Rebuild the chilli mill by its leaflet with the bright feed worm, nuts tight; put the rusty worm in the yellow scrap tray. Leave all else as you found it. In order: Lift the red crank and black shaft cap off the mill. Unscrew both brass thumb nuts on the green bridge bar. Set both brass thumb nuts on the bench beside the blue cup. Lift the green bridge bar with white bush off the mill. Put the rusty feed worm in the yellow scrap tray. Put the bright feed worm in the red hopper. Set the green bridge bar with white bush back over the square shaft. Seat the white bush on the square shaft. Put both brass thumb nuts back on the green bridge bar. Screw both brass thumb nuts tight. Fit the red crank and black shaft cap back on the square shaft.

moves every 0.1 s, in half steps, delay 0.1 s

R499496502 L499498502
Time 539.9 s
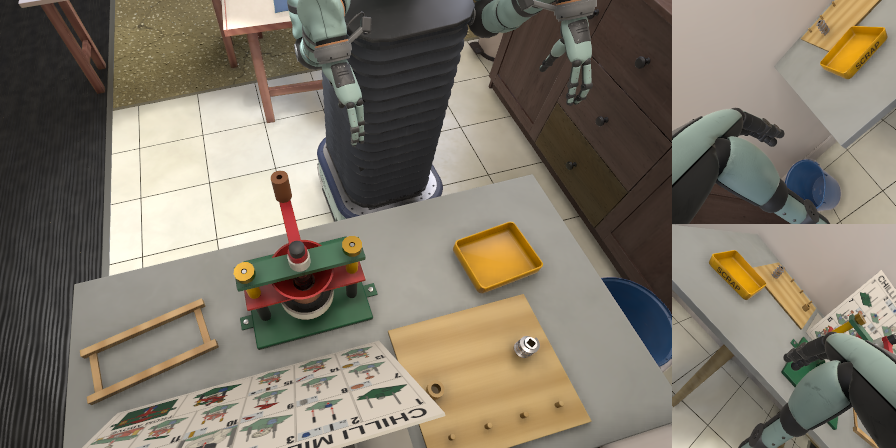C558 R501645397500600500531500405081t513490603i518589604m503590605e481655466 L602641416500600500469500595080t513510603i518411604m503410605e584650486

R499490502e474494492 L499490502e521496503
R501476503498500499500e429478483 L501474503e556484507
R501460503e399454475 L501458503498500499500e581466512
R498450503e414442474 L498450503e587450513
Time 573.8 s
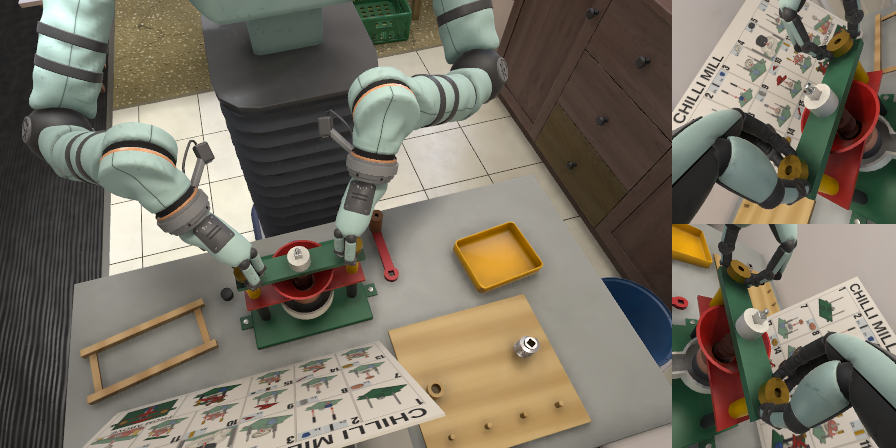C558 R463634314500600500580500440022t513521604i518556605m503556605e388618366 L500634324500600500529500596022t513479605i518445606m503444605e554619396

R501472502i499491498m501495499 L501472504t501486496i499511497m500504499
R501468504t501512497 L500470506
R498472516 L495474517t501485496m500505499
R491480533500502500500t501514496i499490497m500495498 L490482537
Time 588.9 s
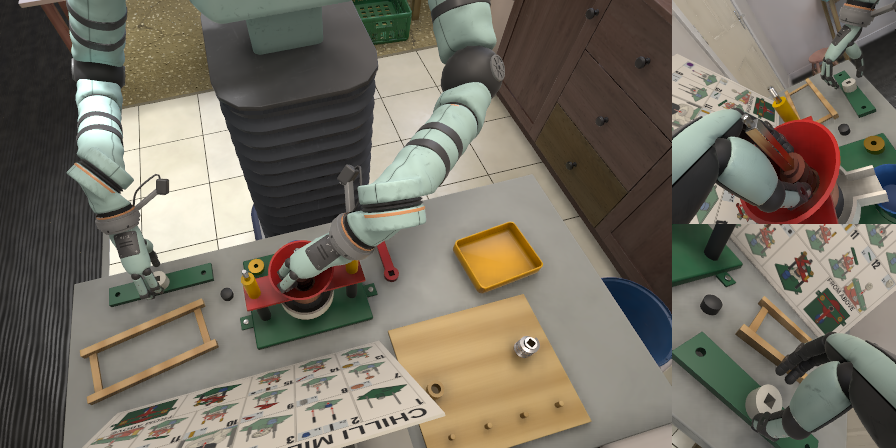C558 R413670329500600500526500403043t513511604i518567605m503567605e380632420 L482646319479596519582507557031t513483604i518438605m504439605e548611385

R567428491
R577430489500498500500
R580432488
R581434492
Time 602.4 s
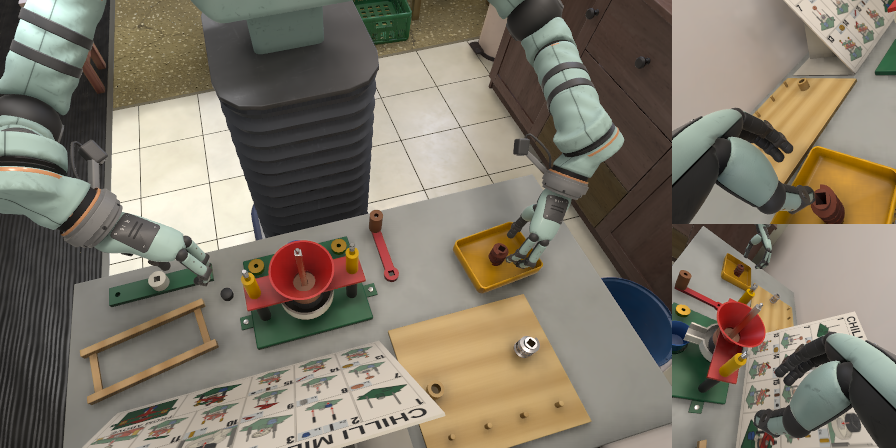C558 R446621308500600500597500474038t513514605i518565606m504565605e382609361 L570661335472596498516507599038t513486605i518435606m504436605e585616433

L506502408498462499500
L506502406499462498500
L506502408499464498500
L507502413499464498500
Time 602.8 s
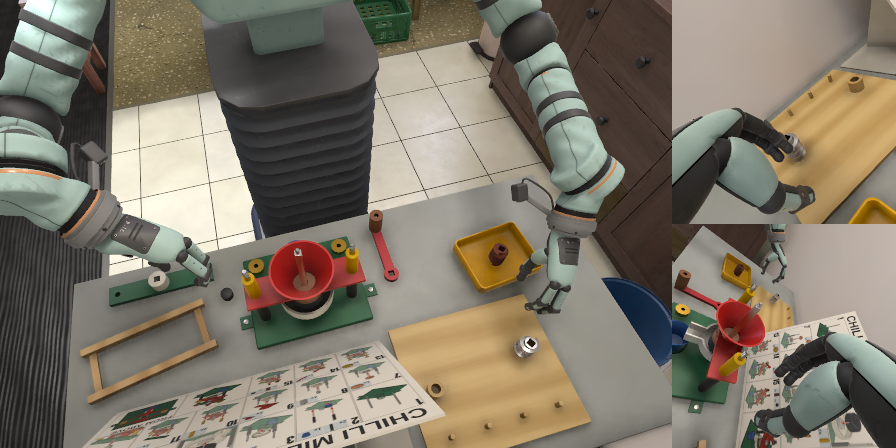C558 R446621308500600500597500474038t513514605i518565606m504565605e382609361 L572662314473596491489506599038t513486605i518435606m504436605e579617417

L506506423499466498500
L501512449499474498500
L500516477498484499500
L499512496498492499500
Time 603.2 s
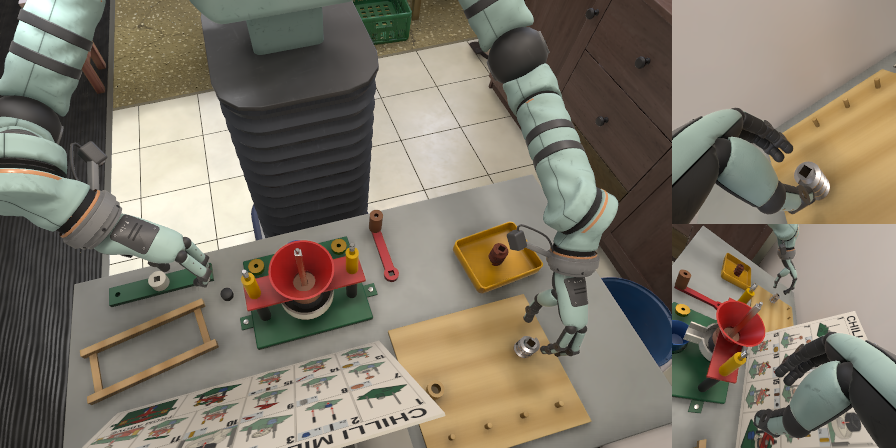C558 R446621308500600500597500474038t513514605i518565606m504565605e382609362 L573664300476596485468506595038t513486605i518435606m504435605e571615402

L499502502
hold
hold
L496510499
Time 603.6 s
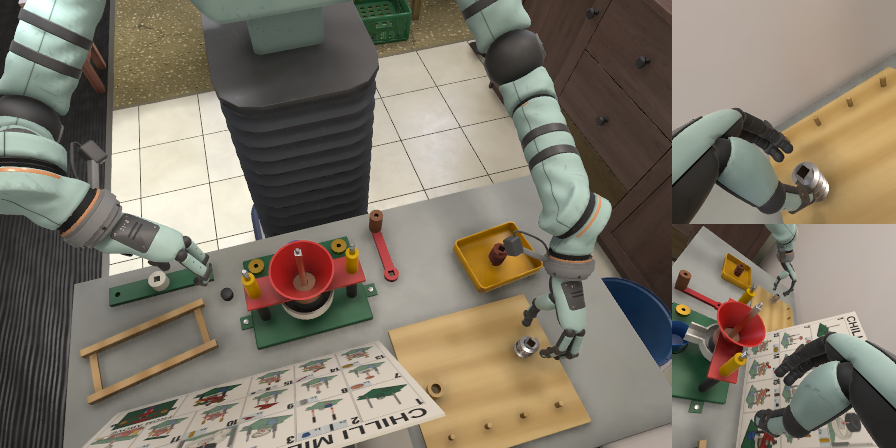C558 R446621308500600500597500474038t513514605i518565606m504565605e381609362 L573665300477596484466507594038t513486605i518435606m504435605e569615401

L494522498500498500500
L494524498
L496522499
L498512501
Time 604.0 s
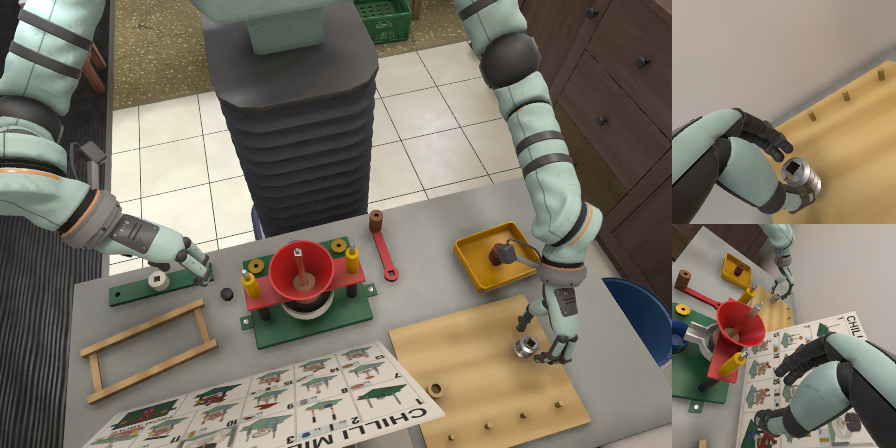C558 R446621308500600500597500474038t513514605i518565606m504565605e381609362 L572670299477596484465507593038t513486605i518435606m504435605e567615400

hold
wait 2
Lt500494500i500507499m500505500
hold
Li500506500m500505500
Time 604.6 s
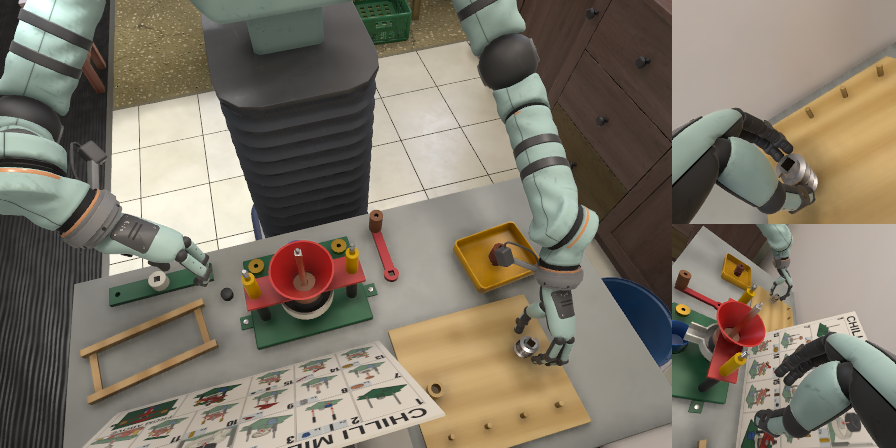C558 R446621308500600500597500474038t513514605i518565606m504565605e381609362 L572672299477596484465507593036t513485605i518437606m504436605e566615399

Lt499495500i500504500m500505500
Li500505500m500505500
Lt500496500i500501500m500505500
Lt500501500m500505500
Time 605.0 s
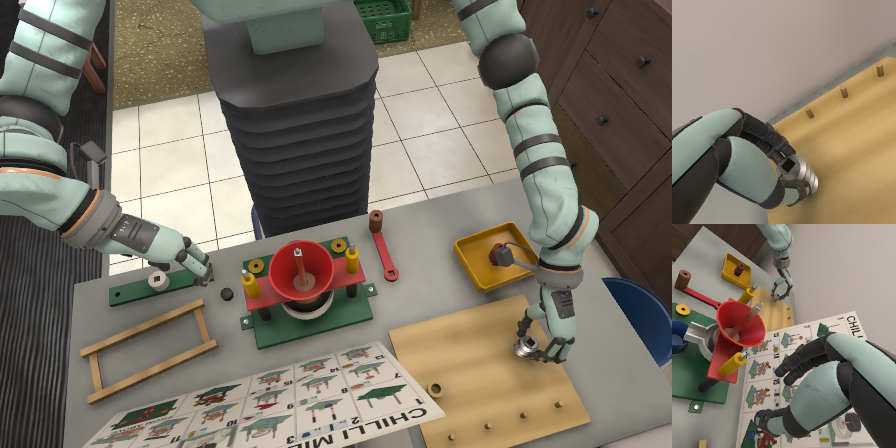C558 R446621308500600500597500474038t513514605i518565606m504565605e381609362 L572672299477596484465507593024t513480605i518443606m504443605e566615399

Lt501495499i500504499m500501500
Lt501488497i500509498m500502499
Lt501482495i500510497m500503498
L499486502m500504498
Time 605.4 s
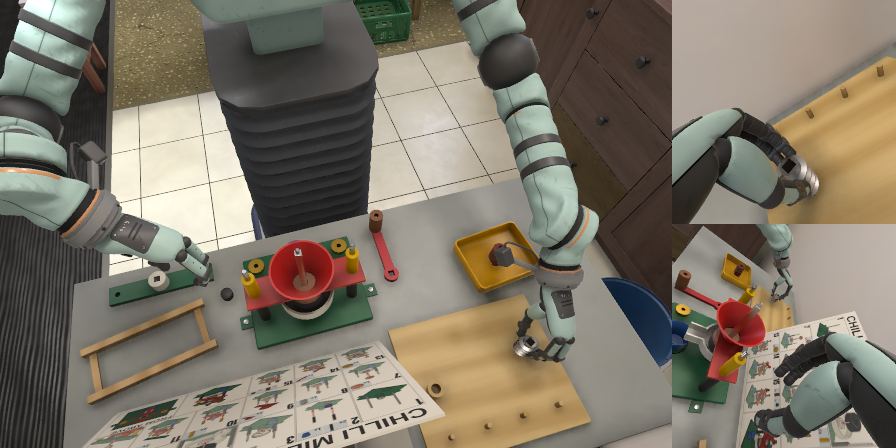C558 R446621308500600500597500474038t513514605i518565606m504565605e381609362 L572672299477596484465507593022t513480605i518444605m504445606e566615399

R499498504 L499468502i499510497m500505498
L497452503500502500500
R499498504499500502500 L490438506
L473430509500504500500t502483495i499512497m500506498
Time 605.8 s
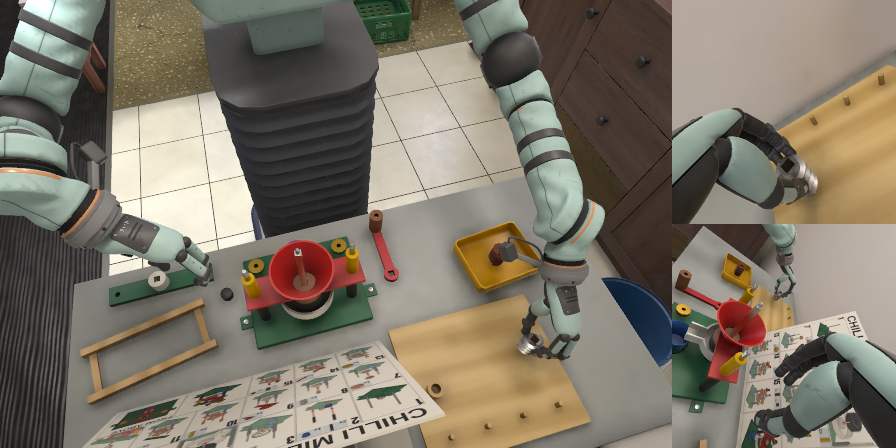C558 R446621308500600500597500474038t513514605i518565606m504565605e381609362 L571666299477596484466507594021t512478604i518444605m503445605e568615400

R499496502 L447428513500510500500t502482495
L429428517500514500500i500512496
L425426519499516502500
L425426519499514502500
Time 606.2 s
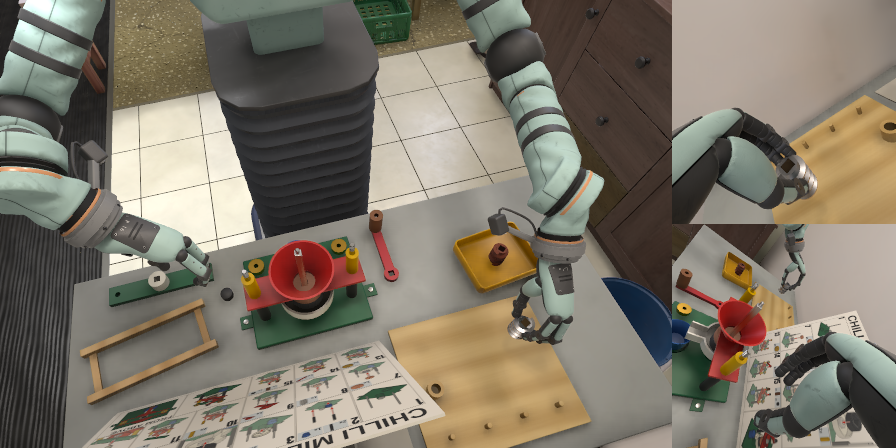C558 R446621308499600500597500474038t513514605i518565606m504565605e381609362 L561651301477596486472507596021t512478604i517445606m503445605e570616404

L425426517502514501500
L423428517502516501500
L423428517499516502500
L423426519499516502500
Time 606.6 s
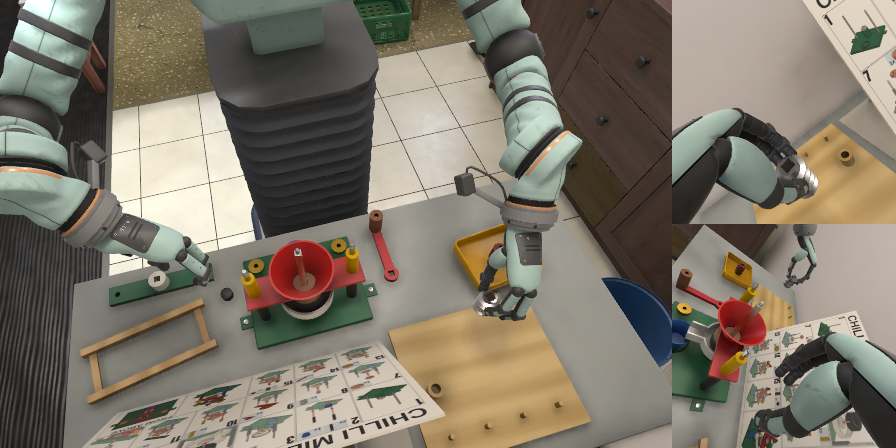C558 R446621308500600500597500474038t513514605i518565606m504565605e381609362 L545636305475596489482507598021t512478604i518445605m503445605e569616402

L423428519499516502500
L418436520502516501500
L411446522502516501500
L405460522499516502500e463498469
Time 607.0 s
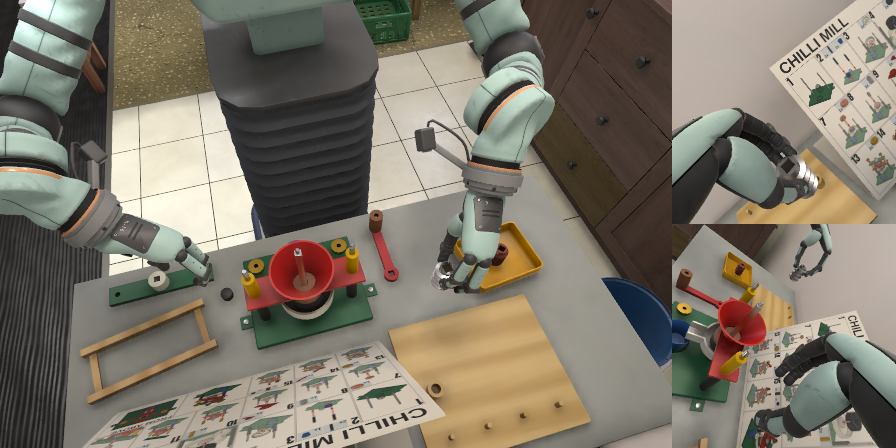C558 R446621308500600500597500474038t513514605i518565606m504565605e381609362 L528622309474596492493507600021t512478604i518445605m503445605e566613397

L403476524499516502500
L400488525500514500500
R501496502 L400496525500514500500
L400500525499514502500
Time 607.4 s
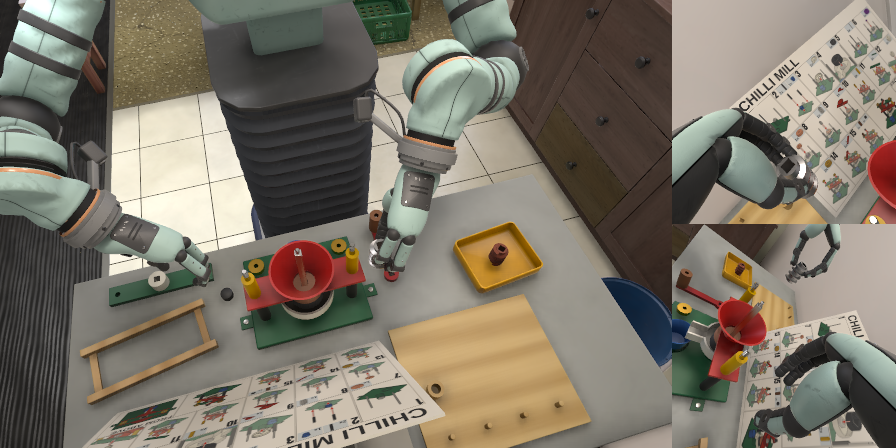C558 R446621308500600500597500474038t513514605i518565606m504565605e381609361 L507616313473596494504507600021t512478604i518445605m503445605e558613391

L405502524499514502500
L420500522500512500500e475488479
L444498516500508500500e493480480
L470498511501506502500t503481495
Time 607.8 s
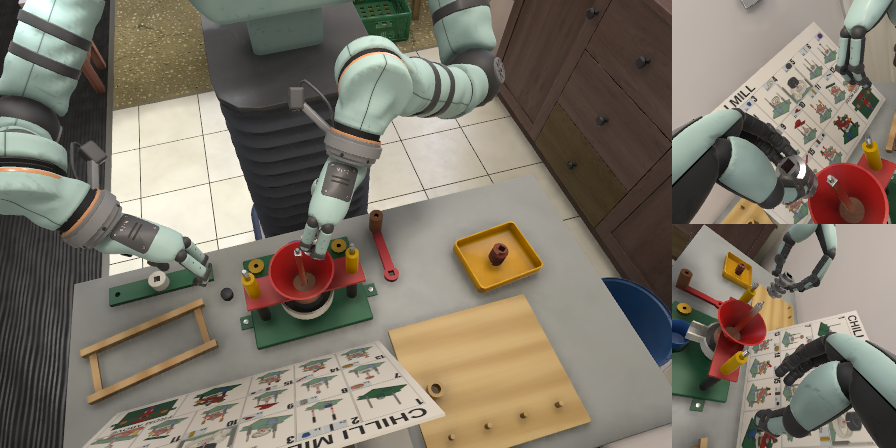C558 R446621308500600500597500474038t513514605i518565606m504565605e381609361 L486617318473596497514507599021t512478604i518445605m503445605e549613387

L490496506
hold
hold
L501498502
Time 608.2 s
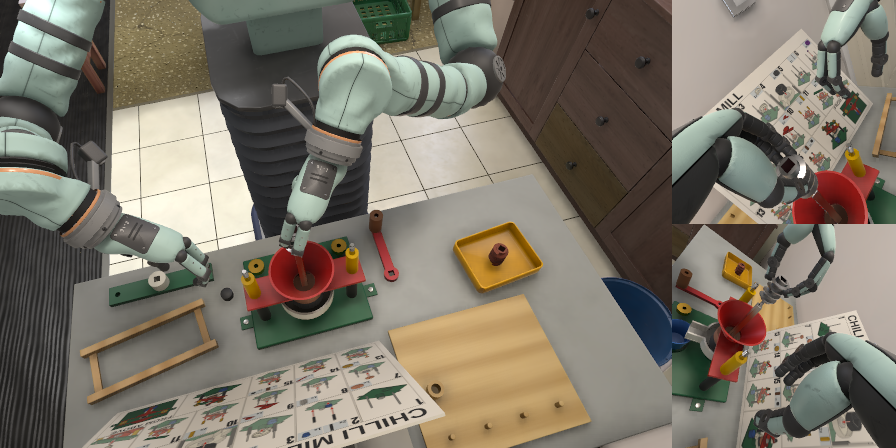C558 R446621308500600500597500474038t513514605i518565606m504565605e381609361 L482617319472596498517507598020t512478605i518445605m503445605e549611386

hold
hold
R503496503 L503498503
hold
hold
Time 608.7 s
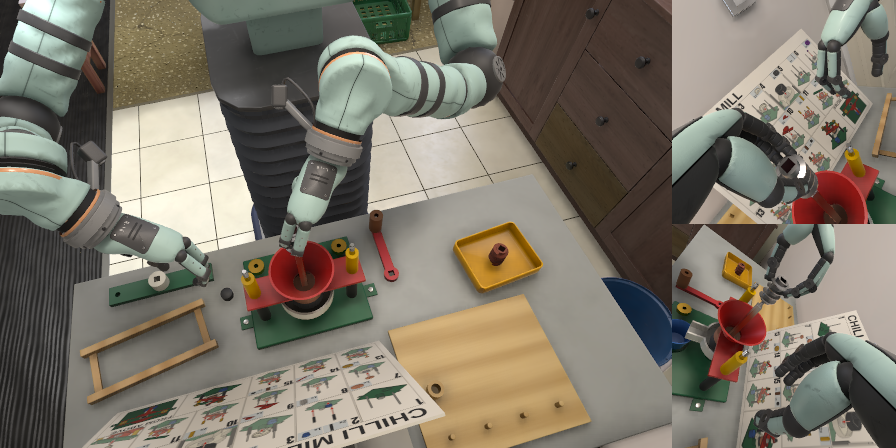C558 R446621308500600500597500474038t513514605i518565606m504565605e381609361 L482617319472596498517507598020t512478605i518445605m503445605e549612386

hold
L501506502499494498500
L499514502499490498500
L499514502499492498500
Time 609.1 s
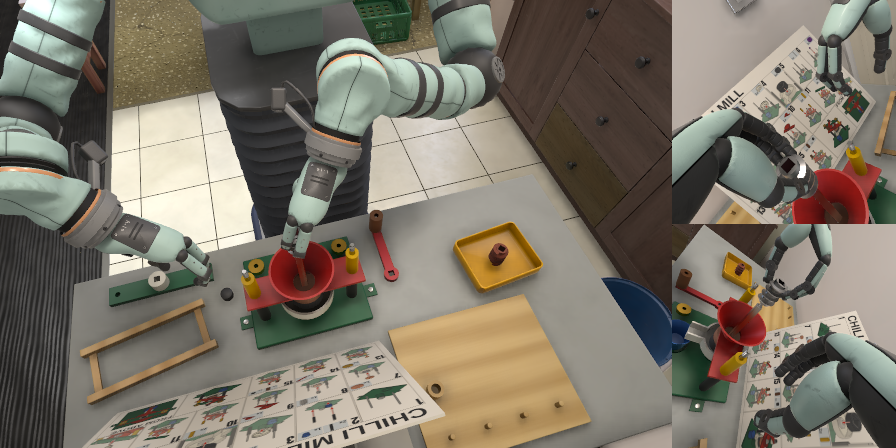C558 R446621308500600500597500474038t513514605i518565606m504565605e381609361 L482619319473596497514507599020t512478605i518445605m503445605e549612386

L501512502
L501510502500498500500
L503508503
hold
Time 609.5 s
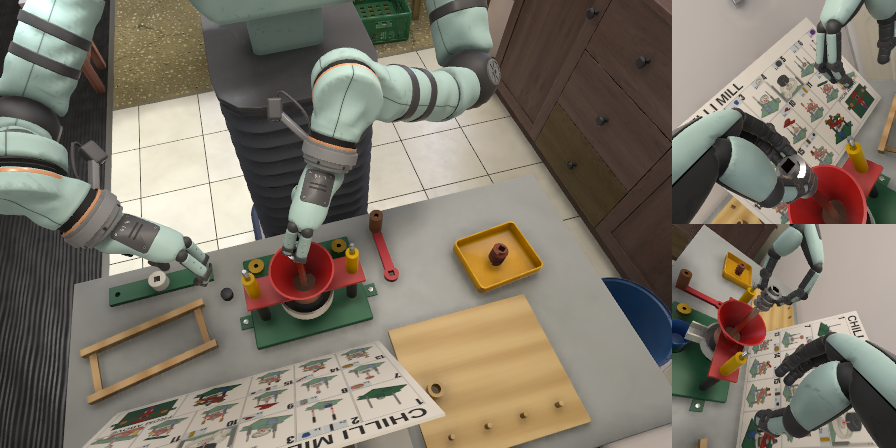C558 R446621308500600500597500474038t513514605i518565606m504565605e381609361 L482622319473596496511507599020t512478605i518445605m503445605e548614387

L501498502
hold
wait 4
L503494503
hold
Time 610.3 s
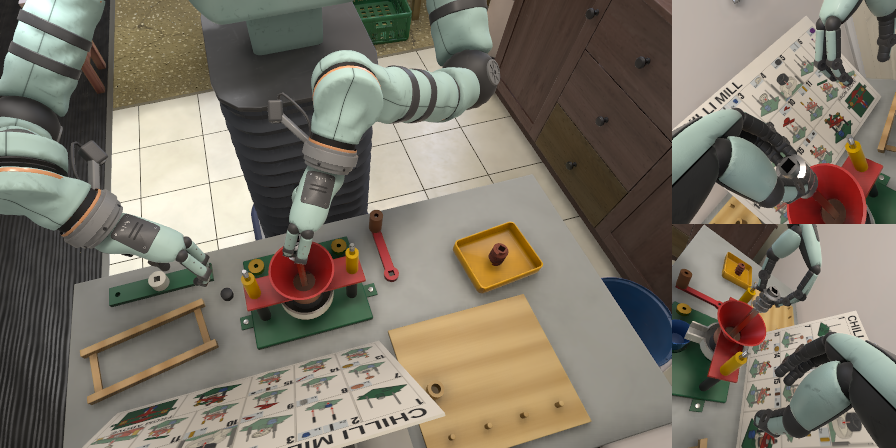C558 R446621308500600500597500474038t513514605i518565606m504565605e381609361 L482623319473596496511507599020t512478605i518445605m503445605e548614388

L501496502
hold
hold
L501512504500498500500
L501528504
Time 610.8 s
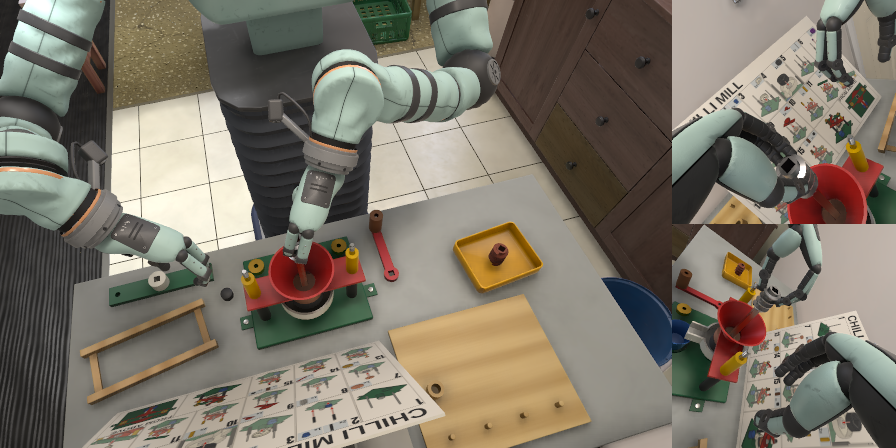C558 R446621308500600500597500474038t513514605i518565606m504565605e381609361 L482623319473596496511507599020t512478605i518445605m503445605e548614387

L501538502500498500500
L501544502498496499500
L501546504498496499500
L501546502500496500500
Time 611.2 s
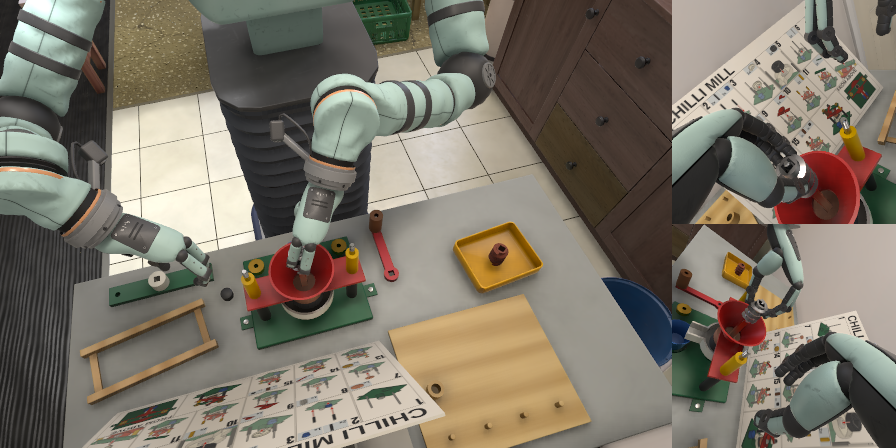C558 R446621308500600500597500474038t513514605i518565606m504565605e381609361 L482632319474596495508507599020t512478605i518445605m503445605e548617391

L501548502
L501546502500496500500e506504508
L501536502e508500502
L501526502e503502503
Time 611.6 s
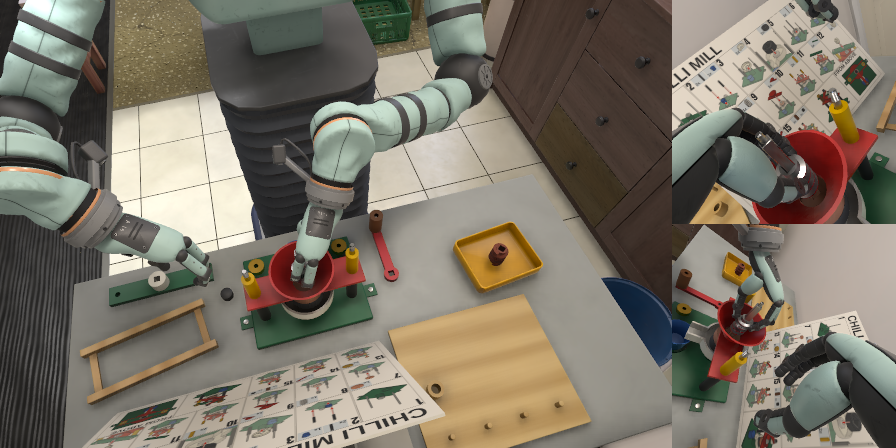C558 R446621308500600500597500474038t513514605i518565606m504565605e381609361 L482643319474596495506507600020t512478605i518445605m503445605e548620394

L501518502
L501512502
hold
hold
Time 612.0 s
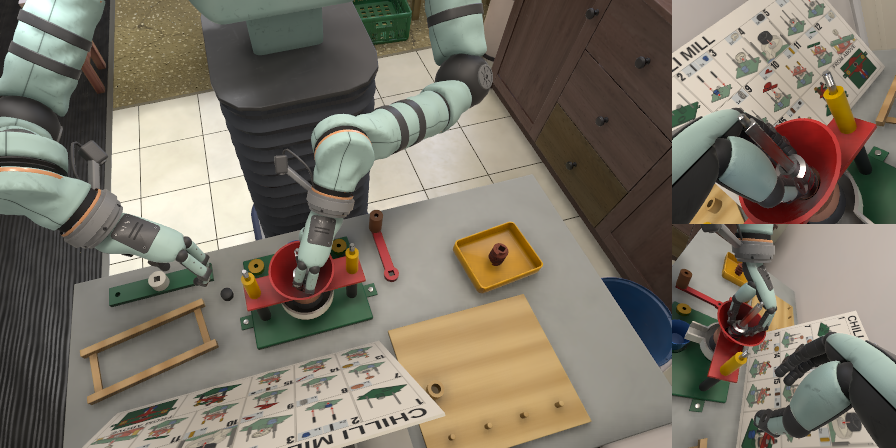C558 R446621308500600500597500474038t513514605i518565606m504565605e381609361 L482647319474596495506507600020t513478605i518445605m503445605e548621395

hold
R494508507500506500500t500498500i500502500m500502500 Lt502486496i499509497m501505498
R486520513500514500500t500496500i500504500m500504500 Lt501495499i499503499m500502499
R474534520500524500500 Lt500501500i500499500m500499500
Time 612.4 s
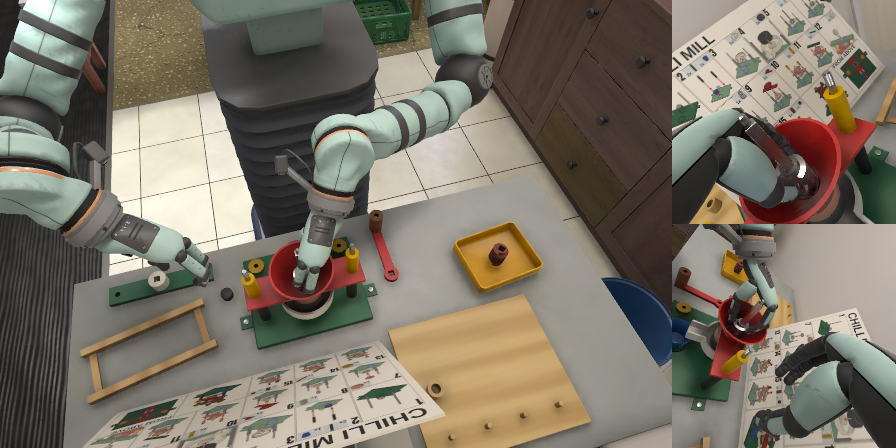C558 R445623309500600500596500471040t512513605i518566606m504566605e381610362 L482647319474596495506507600021t513478605i518444605m503445605e548621395

R467546524500530500500e481538557 Lt500501500i500499500
R464552528500534500500e485542566 Lt500502500i500498500m500498500
R461554529500534500500e485540571 Lt500502500i500498500m500497500
R461556529500534500500e489538574 L501498502t500505500i500495500m500494500
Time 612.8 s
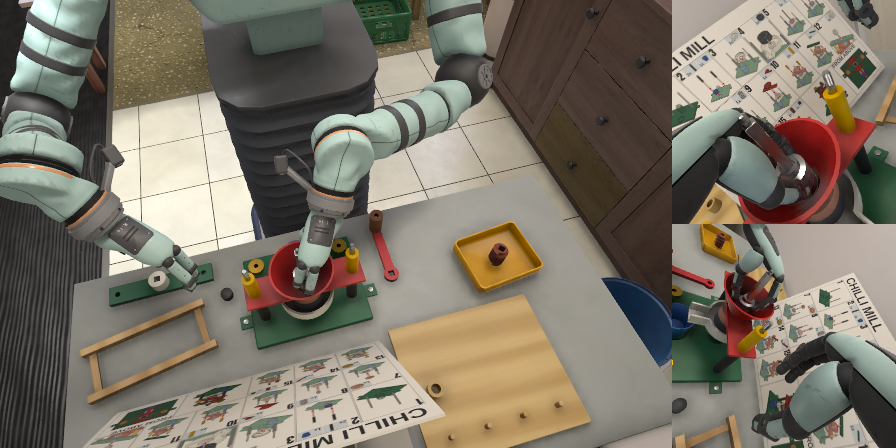C558 R438633314500600500587500450045t512511605i518569606m504569605e377617374 L482647319474596495506507600025t513480605i518442605m503443605e548621395

R461556529499536502500e495536575 L501494502t500504500
R461556529499536502500e499534574 L501480502m500495500
R462556527500536500500e503530575 L501462502t500501500
R460556527500536500500e507528574 L501446502
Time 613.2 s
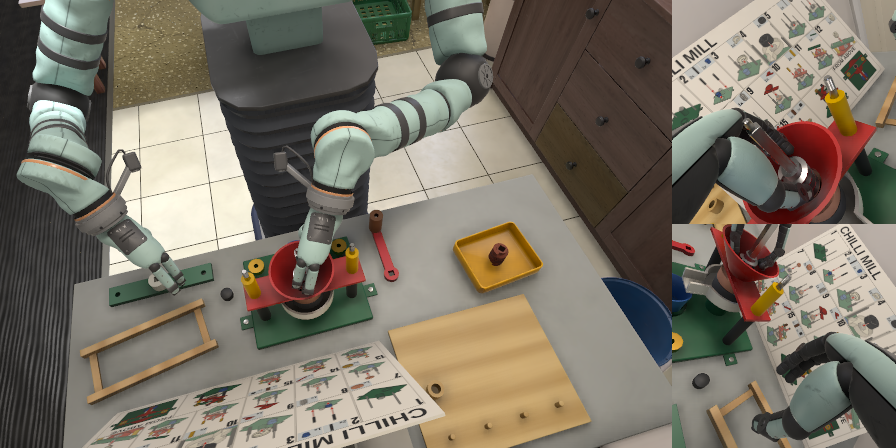C558 R429646320500600500570500429045t512511605i518569606m504569605e375625391 L482645319474596495506507600034t513484605i518438605m503437605e548620395

R461556529500534500500e514524574 L501432502m500501500
R461556529499534502500 L501430502m500501500
R461556529499536502500 L501430502
R464554528499534502500 L509442504499504498500
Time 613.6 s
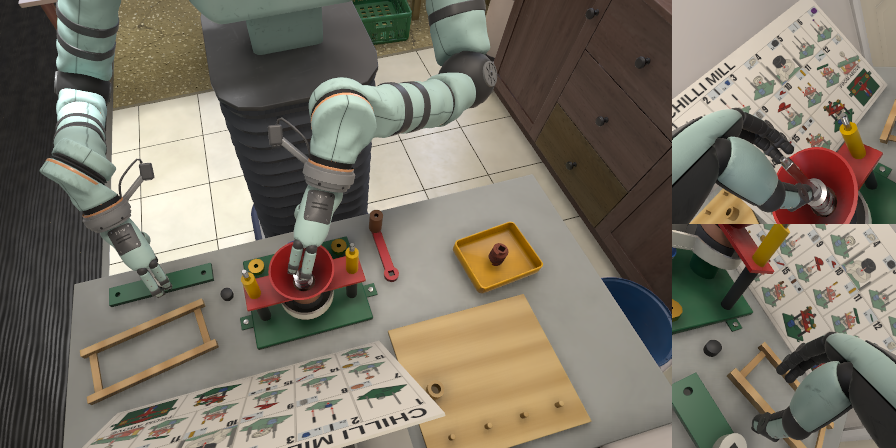C558 R420659325500600500548500413045t512511605i518569606m504569605e377631408 L482631319474596495506507600034t513484605i518437605m503437605e548617391

R466548526500530500500 L521452506500510494500
R474536520500524500500 L537470510500520492500
R484524514499516502500 L550486513499530489500
R494510507499508502500 L558492515497534487500
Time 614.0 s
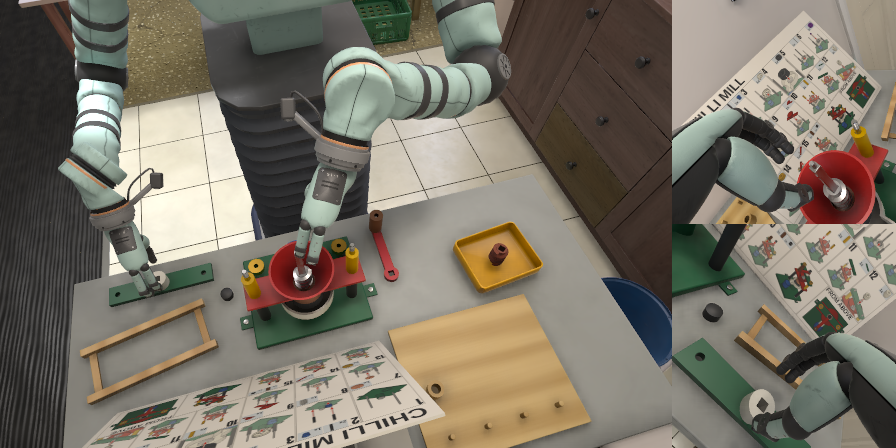C558 R413669330501600500529500404045t512511605i518569606m504569605e381633420 L487623321478598497517507598034t513484605i518437605m503438605e552613388

L560492516497534487500
L558494515499532487500
L556494515499532487500
L556492515499534487500
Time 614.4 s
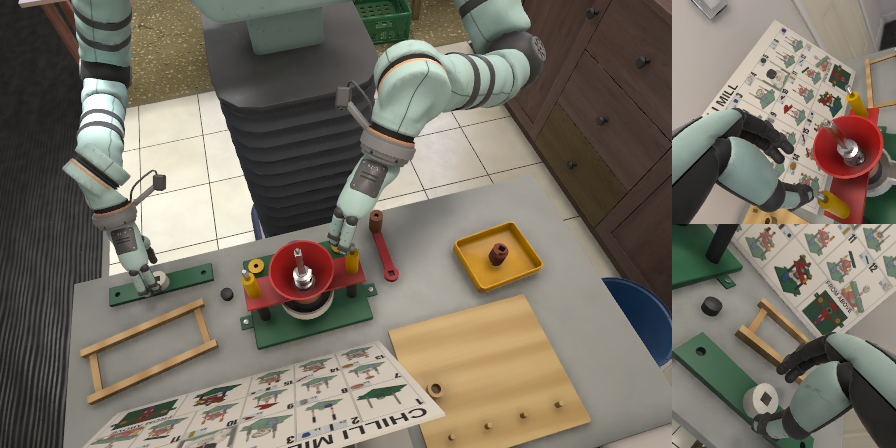C558 R412671330500600500527500404045t512511605i518569606m504569605e382634422 L501622324488599499542506591034t513484605i518437605m503438605e564609391

L556494515499532487500
L556494515499530489500
L552494516499530489500
L538494512498524491500
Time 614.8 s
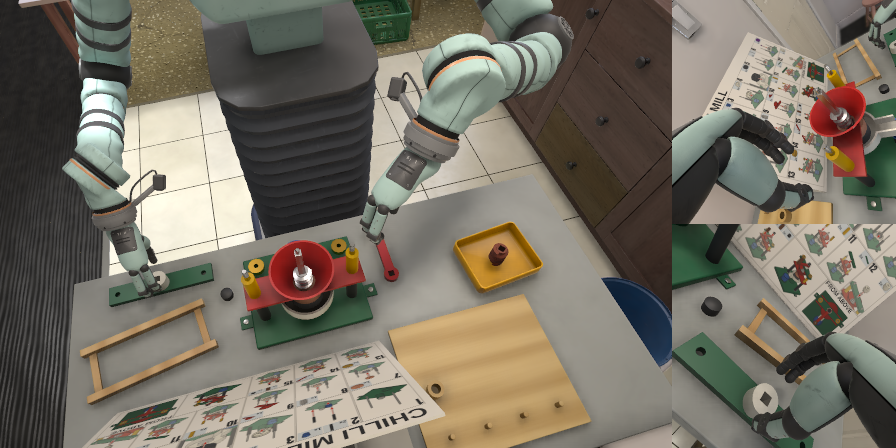C558 R412670330500600500527500404045t512511605i518569606m504569605e382634422 L513621327496600500563502578034t513484605i518437605m503438605e574605395

L525494509500514494500
R499498502 L511496505501506496500
hold
hold
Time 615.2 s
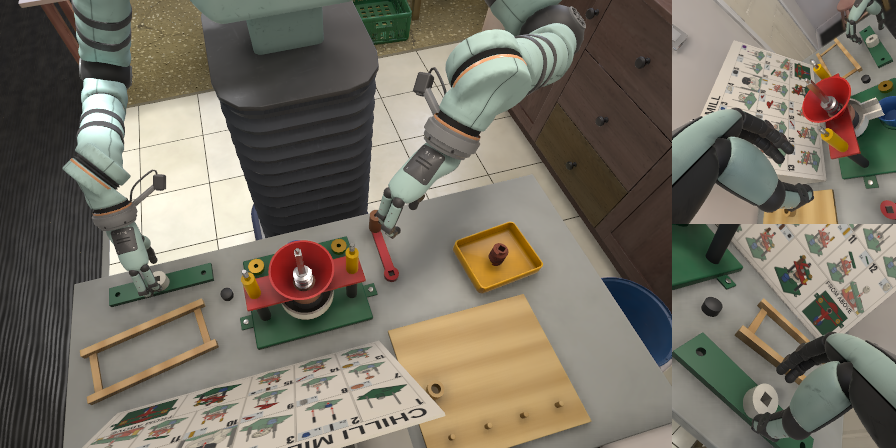C558 R412670330500600500527500404045t512511605i518569606m504569605e382634422 L518621328500600500570500571034t513484605i518437605m503438605e578602397

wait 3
L499498502
hold
hold
R499510502t500499500
R499522502
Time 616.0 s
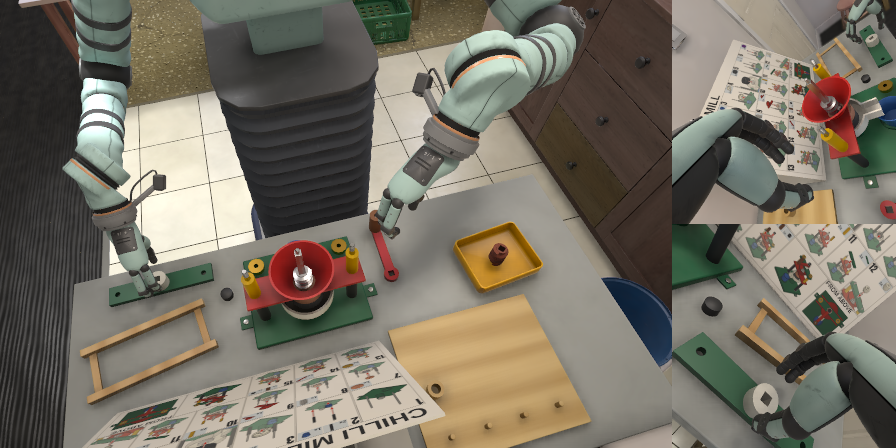C558 R412671330500600500527500404045t512511605i518569606m504569605e382634422 L518621328501600500570500571034t513484605i518437605m503438605e578602396

R499528502
R499530502
R501526502
R501522502
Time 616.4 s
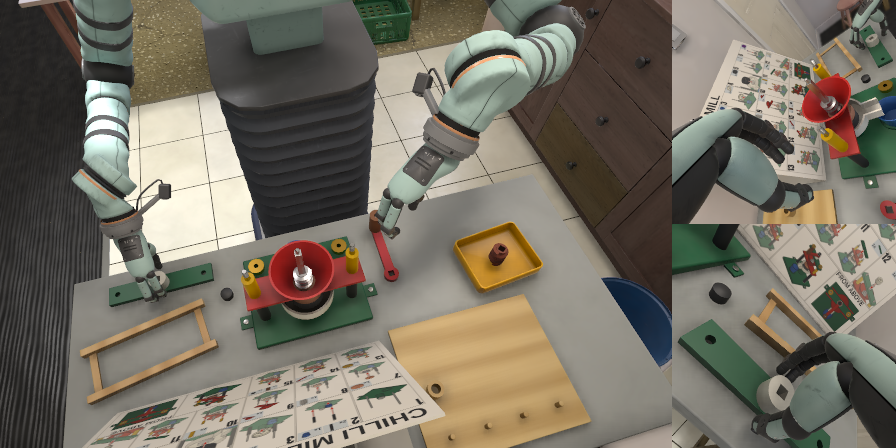C558 R412678330500600500527500404046t512510605i518569606m504569605e383634422 L518621328501600500570500571034t513484605i518437605m503438605e578602396

R499512502
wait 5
R500498500i500500499
hold
hold
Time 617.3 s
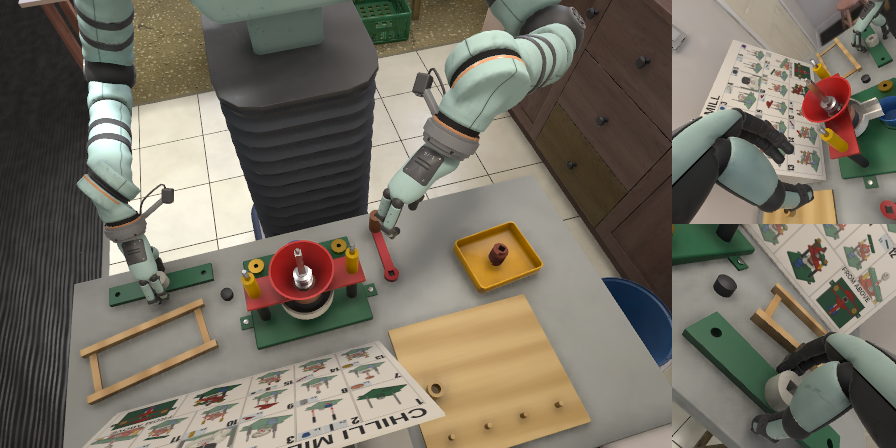C558 R412680330500600500527500404046t512510605i518568605m504569605e384634422 L518621328501600500570500571034t513484605i518437605m503438605e578602396

Rm499500500
hold
Rt500505500i500495501m500495500
Rm500495500
Rt500505500i500495500m500495500
Rt500504500i500494500m500495500
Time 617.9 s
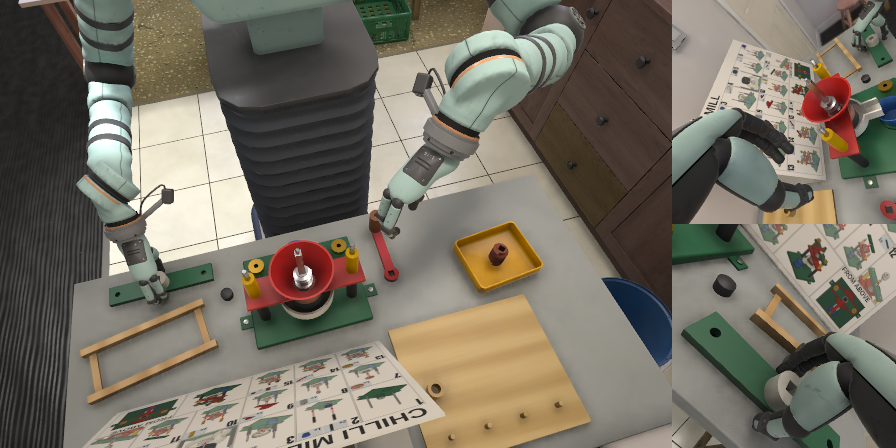C558 R412680330500600500527500404040t512513605i518566606m503565605e384634422 L518621328501600500570500571034t513484605i518437605m503438605e578602396

Rt500504500i500495500m500495500
Rt500504500i500495500m500495500
Rt500501500i500499500m500499500
Rt501507499i500495499m500498499
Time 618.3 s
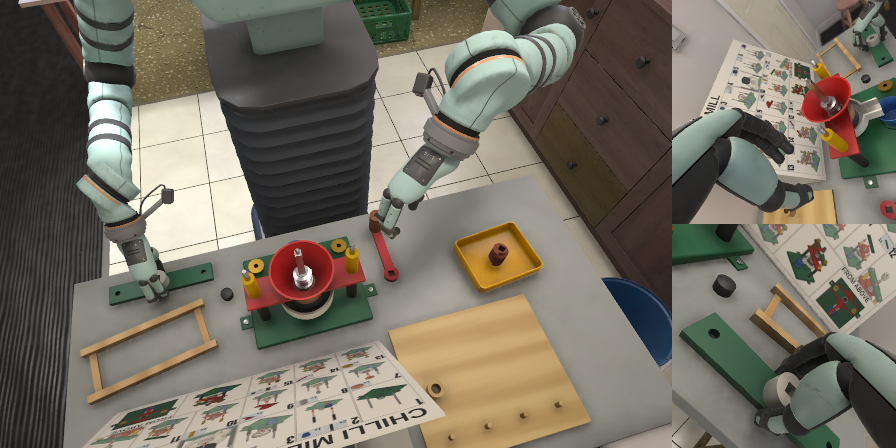C558 R412680330500600500527500404033t512515605i518561606m503561606e384634422 L518621328501600500570500571034t513484605i518437605m503438605e578602396

Rt501515497i500492498m500496499
Rt501519495i500489497m500495498
R499488502
R499470502t501518495i499488497m500493498
R502450501t502518496i499487497
R502434501
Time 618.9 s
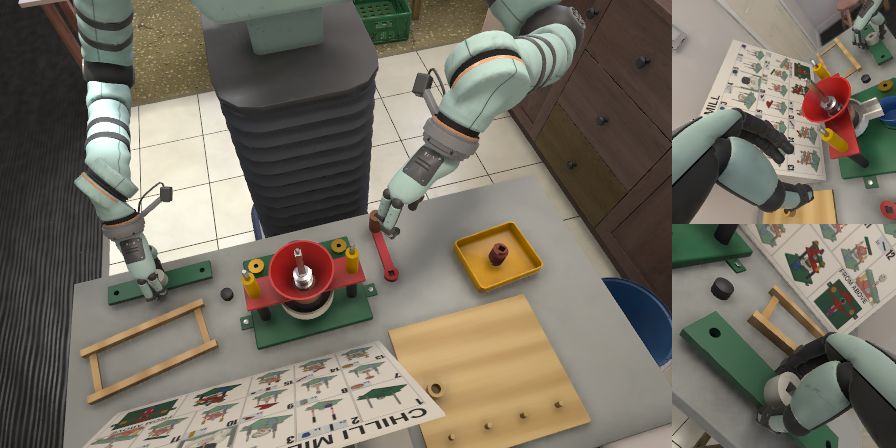C558 R412678330500600500527500404031t512517604i518560605m503561605e383634422 L517621328501600500570500571034t513484605i518437605m503438605e578602396

R504424501e497500487
R510416501
R517406498
R519400497
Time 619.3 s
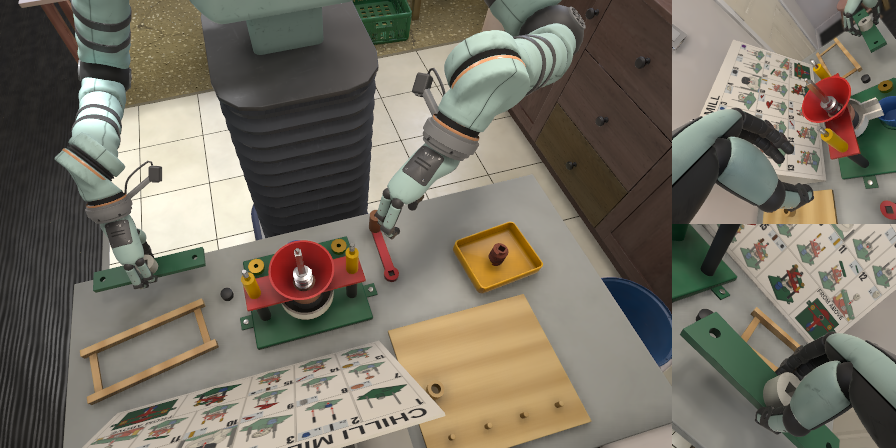C558 R413662330500600500527500404030t513517604i517560605m503560605e382634420 L517621328501600500570500571034t513484605i518437605m503438605e578602396

R519398497
R521394497500502500500
R528398497
R538402496e510488407
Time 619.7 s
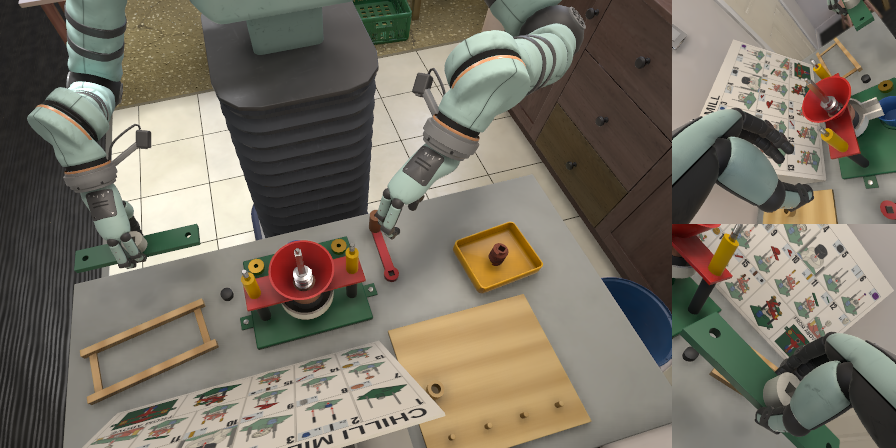C558 R418641329500600500527500404030t513517604i517560605m503560605e381633408 L517621328501600500570500571034t513484605i518437605m503438605e578602396

R556418492
R578440487
R595464486e553490417
R601484487e570498438
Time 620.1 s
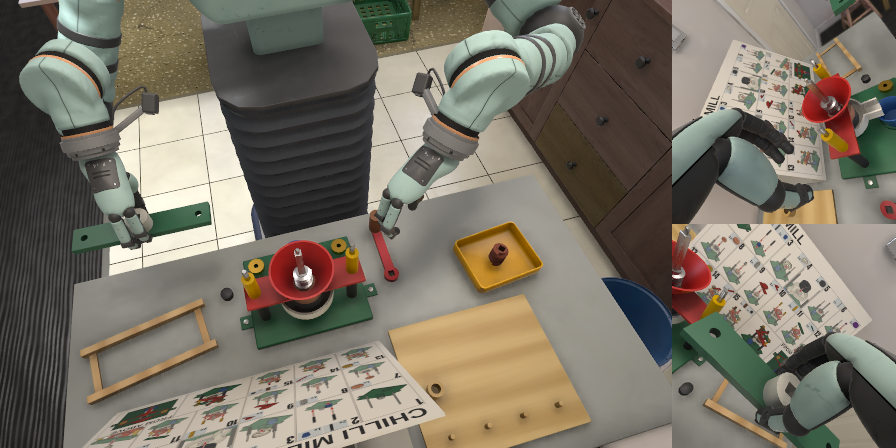C558 R429624327500600500526500404030t513517604i517560605m503560605e385630388 L517621328501600500570500571034t513484605i518437605m503438605e578602396

R601496487e575500450 L501498502
R603500488t500519495i500488497
R601500485
R601498485
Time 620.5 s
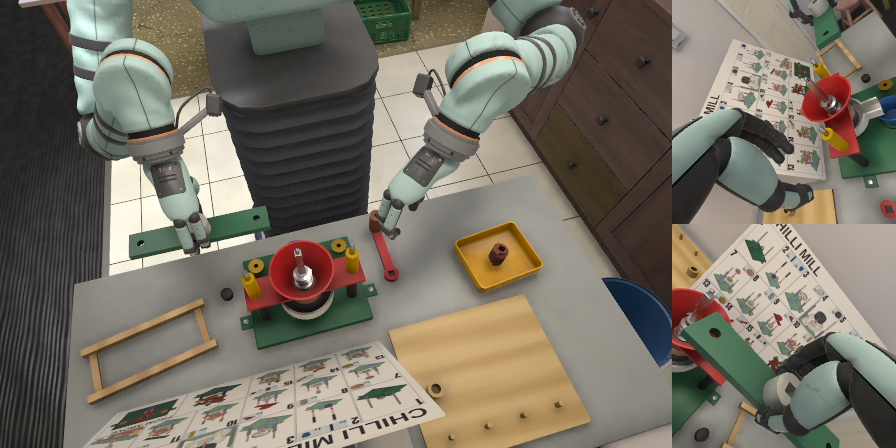C558 R452623324500600500526501404030t513517604i518560605m503560605e401629376 L518621328501600500570500571034t513484605i518437605m503438605e578603396

R601500487501500498500
R596500488
R581498490
R557498494e528480474
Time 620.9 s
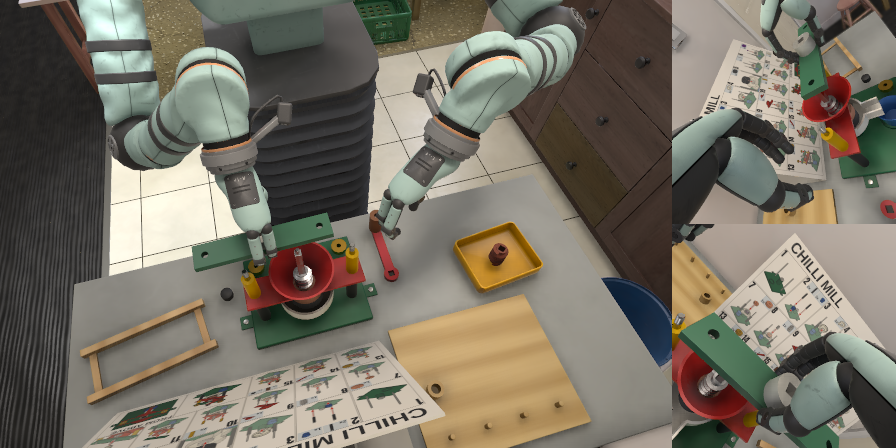C558 R474624320500600501526501403030t512517604i518560605m503560605e417627369 L518621328501600500570500571034t513484605i518437605m503438605e578603396

R532498498e506482477
R509498498e497490487
R500496500e497496497
Re498498499
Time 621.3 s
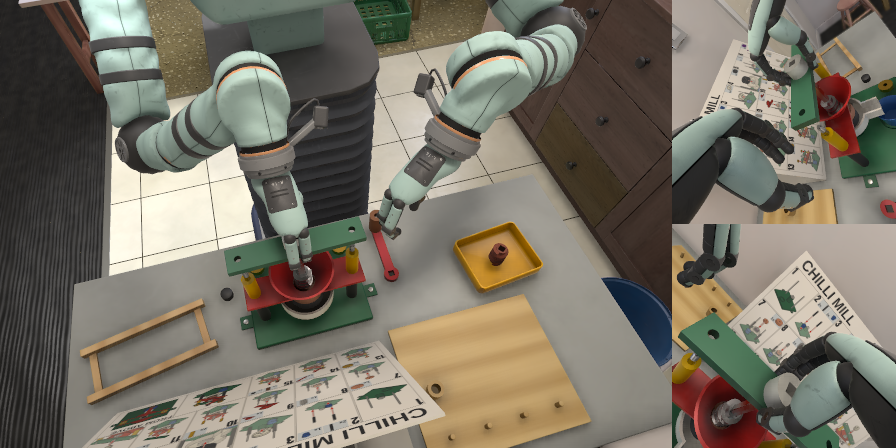C558 R482624319500600501526501403030t512517604i518560605m503560605e421623365 L518621328500600500570500571034t513484605i518437605m503438605e578603396

hold
hold
R499506502498502499500t502518496
R499514502
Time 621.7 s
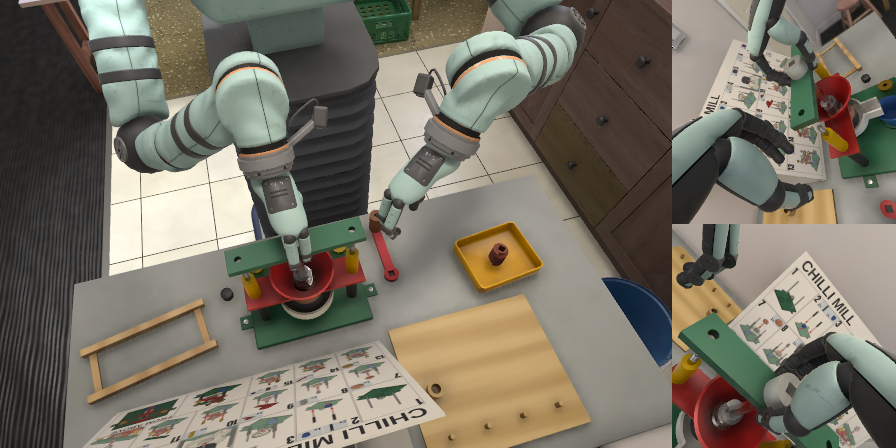C558 R482624319500600500526500403030t512517604i518560605m503560605e420623365 L518621328500600500570500571034t513484605i518437605m503438605e578602397

R499518502
R498518499499502502500
R498514501
R499510502
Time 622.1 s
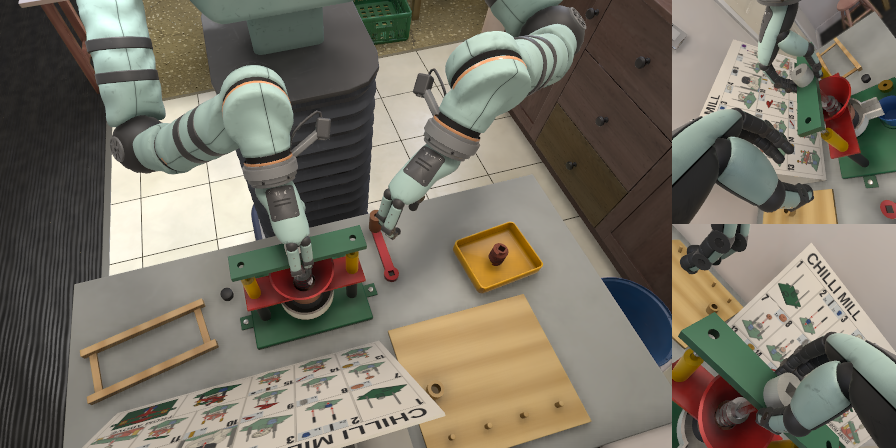C558 R482629319499600500525500403031t512517604i518560605m503560605e418624365 L518621328501600500570500571034t513484605i518437605m503438605e578602397

R499508502
R499506502
hold
hold
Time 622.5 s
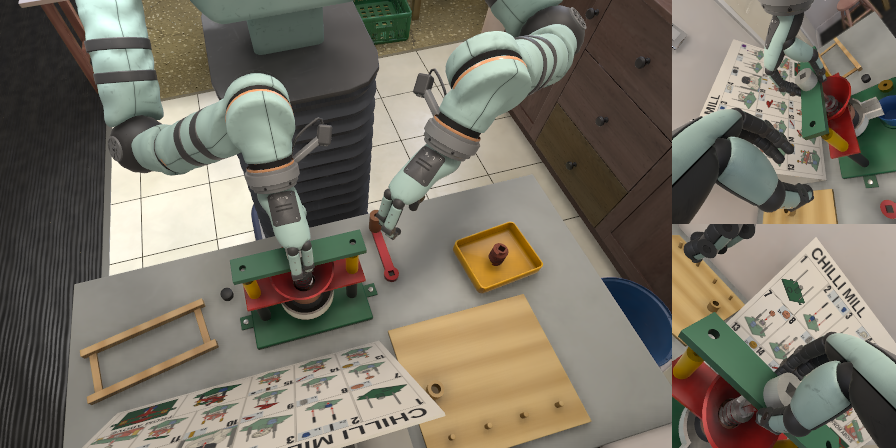C558 R483632319499600500524500403031t512517604i518560605m503560605e417624366 L518621328500600500570500571034t513484605i518437605m503438605e578602397

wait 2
R498498501t503519495m501493498
R498500501500498500500
R498504501
R498508501
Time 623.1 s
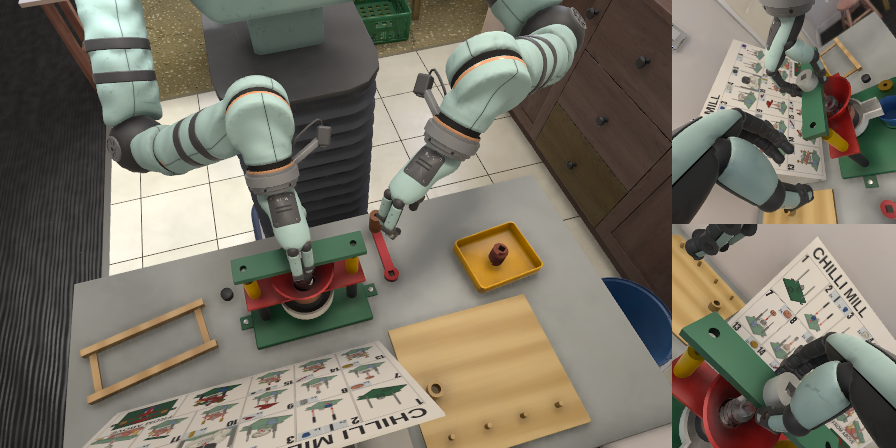C558 R482632318499600500525500403030t513517604i518560605m504560605e417624366 L518621328500600500570500571034t513484605i518437605m503438605e578602397

R499512502
R499512502
R499512502
R500514500
